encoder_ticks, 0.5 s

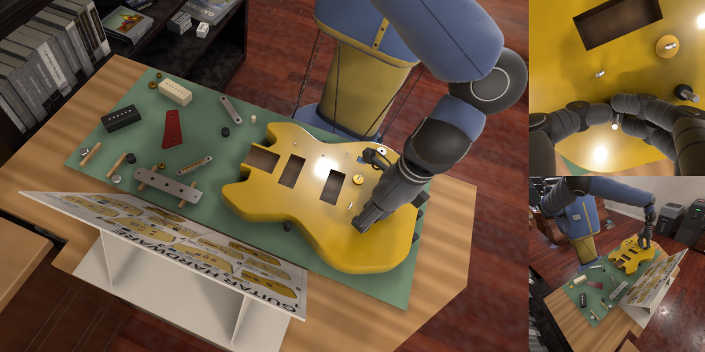R joints 117 -12 -114 78 -69 30 13, 737 289 59, 3 -5 -100, -97 23 -4, 4, tips 0 -17 160, 15 3 158, -15 16 161. Torso joints 550. Base. Camera 1154 244 716, -47 -24 -85, -56 82 8
3385,1912,751,2937,1260,2395,2196,4,0,-17,160,15,3,158,-15,16,161,550,0,0,2048

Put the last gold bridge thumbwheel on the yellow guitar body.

3396,1917,759,2938,1250,2405,2195,24,0,-24,159,15,22,159,-15,23,160,550,0,0,2048
